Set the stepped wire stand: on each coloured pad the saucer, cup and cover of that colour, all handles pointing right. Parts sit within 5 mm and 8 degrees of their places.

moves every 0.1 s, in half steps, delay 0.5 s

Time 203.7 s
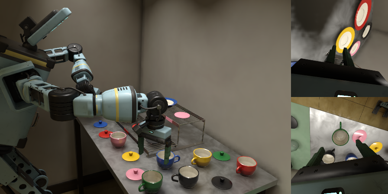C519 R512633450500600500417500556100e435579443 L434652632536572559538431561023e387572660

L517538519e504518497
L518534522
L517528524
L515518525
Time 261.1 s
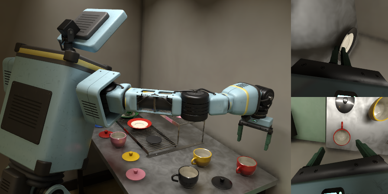C519 R616633480500600500424500565100e545579450 L461664701542561567533421552008e383594623

L501484503503500499500
L503470504504500497500
L504456500504500495500
L508442497506502496500
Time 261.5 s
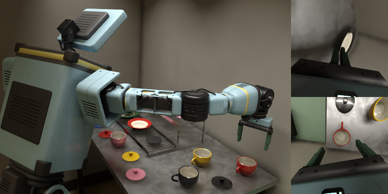C519 R616633480500600500424500565100e545579450 L461664701543560568532420551007e382594624

L513428482506506496500
L513432464503510499500
L518434444500514500500
L521436428499518502500
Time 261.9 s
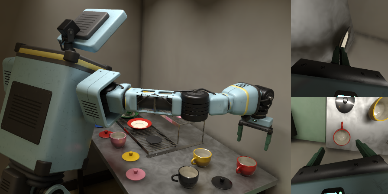C519 R616633480500600500424500565100e545579450 L461659702544557569531418549004e379592625

L523438416498520504500
L525440408496522503500
L526440404496524503500
L525440408496522503500e486446493
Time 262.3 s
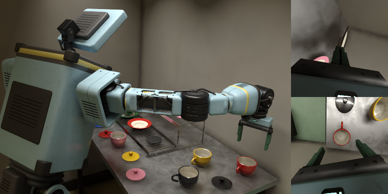C519 R616633480500600500424500565100e545579450 L464644697548555568532416544004e373582626

L526440406496522503500e494444490
L525442403499524502500e494448490
L525446401499524502500
L525448401497524501500
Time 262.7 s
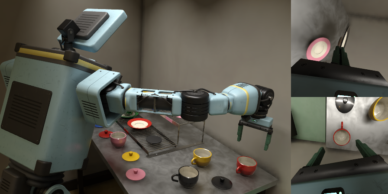C519 R616633480500600500424500565100e545579450 L469631678557558559541418541004e367570626

L525460397497526501500
L526466395498526499500
L528472391498526499500e512472488
L526476391498526499500e520474487
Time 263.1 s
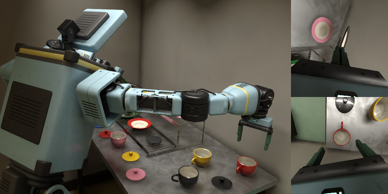C519 R616633480500600500424500565100e545579450 L474619657564560548549420534004e365559624

L526478391500526500500e521478488
L525480388499528497500e523482489
L524484390499528497500
L526484391499526497500
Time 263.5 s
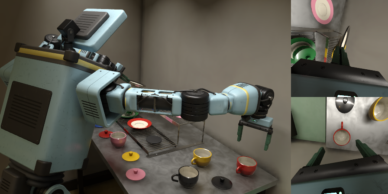C519 R616633480500600500424500565100e545579450 L479610634572561533556421526004e367552621

L525496392500526496500
L524510396500524496500
L522526400500524496500
L522540404500524496500
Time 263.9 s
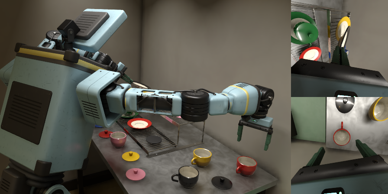C519 R616633480500600500424500565100e545579450 L485606609577561518560421514004e372547619

L520556408498522495500
L519566416498520495500
L516572421501518494500
L517576424501518494500
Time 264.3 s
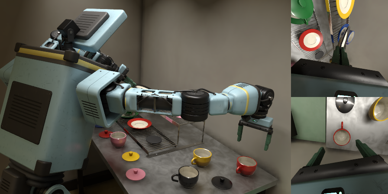C519 R616633480500600500424500565100e545579450 L491607586580560503560420503004e382550618

L515578427500516496500e548584488
L512578435500516496500e541580484
L511568445500514496500
L508554455499510497500
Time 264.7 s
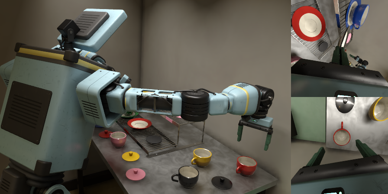C519 R616633480500600500424500565100e545579450 L495620566581557489557418494004e394566618

L506536470499506497500
L502522481499504497500
L500510491
hold
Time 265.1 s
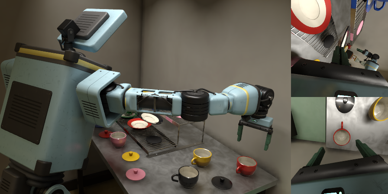C519 R616633480500600500424500565100e545579450 L498637551581554479553416487004e403583615

hold
hold
L504504500
L508510497
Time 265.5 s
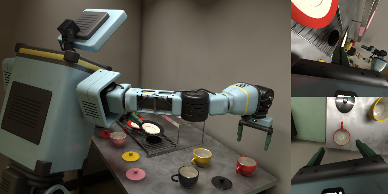C519 R616633480500600500424500565100e545579450 L500644545581553475551415485004e405590613

L513518495
L516524494
L516530494
L513532495502500501500
L505532498
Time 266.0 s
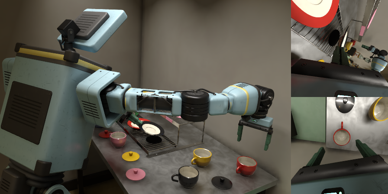C519 R616633480500600500424500565100e545579450 L500645545581553475551415485004e406591613

L498530499501500503500
L495530502
L495530502501500507500
L496524503
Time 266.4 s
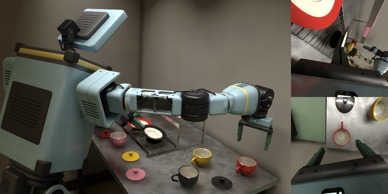C519 R616633480500600500424500565100e545579450 L504650543581553475551415485004e409596610

L499518502503500508512
hold
L500506500
hold
